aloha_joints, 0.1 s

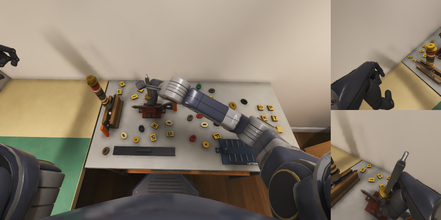R joints 19 44 -76 100 21 -71 70, 467 79 885, -4 39 -92, 99 11 0, 15, tips 17 25 107, 18 66 108, 6 45 63, -10 43 56, -22 42 51. L joints 88 76 -51 84 87 -93 -18, 419 499 1083, -1 -8 -100, -98 17 0, 26, tips 16 -19 106, 17 -75 108, 6 -43 75, -10 -40 66, -22 -39 60. Torso joints 569. Base. Head 1 60. Camera 100 3 1413, 50 1 -87, 2 -100 0
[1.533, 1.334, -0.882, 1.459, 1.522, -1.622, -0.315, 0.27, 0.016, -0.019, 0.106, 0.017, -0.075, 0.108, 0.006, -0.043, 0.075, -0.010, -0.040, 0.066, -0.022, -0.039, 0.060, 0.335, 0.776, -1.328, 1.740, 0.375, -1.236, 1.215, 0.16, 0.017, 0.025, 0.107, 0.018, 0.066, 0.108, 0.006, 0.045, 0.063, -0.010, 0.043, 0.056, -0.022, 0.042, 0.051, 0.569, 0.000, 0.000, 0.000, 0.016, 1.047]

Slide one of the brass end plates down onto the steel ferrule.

[1.533, 1.334, -0.882, 1.459, 1.522, -1.621, -0.315, 0.27, 0.016, -0.018, 0.106, 0.017, -0.075, 0.108, 0.006, -0.043, 0.075, -0.010, -0.041, 0.066, -0.021, -0.039, 0.060, 0.352, 0.742, -1.357, 1.716, 0.342, -1.193, 1.212, 0.00, 0.018, 0.034, 0.103, 0.019, 0.056, 0.103, 0.006, 0.045, 0.063, -0.010, 0.043, 0.056, -0.021, 0.041, 0.051, 0.569, 0.000, 0.000, 0.000, 0.016, 1.047]
